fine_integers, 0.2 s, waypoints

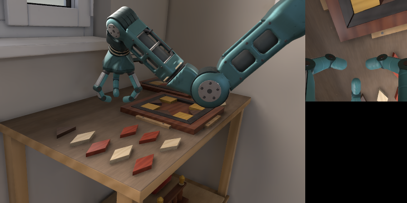R 442 311 57, 6 -2 -100, -95 29 -6, 40, tips 0 -28 136, 24 14 137, -25 14 136. Base. Camera -275 598 308, 83 -47 -30, -47 -88 8
44202,31120,5658,-18486,24963,-762,3986,0,-2778,13638,2444,1411,13664,-2485,1435,13639,0,0,0

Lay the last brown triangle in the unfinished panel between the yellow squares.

42027,37422,5345,-18084,25337,-481,3951,0,-2765,13645,2481,1406,13640,-2486,1408,13669,-1,0,-2
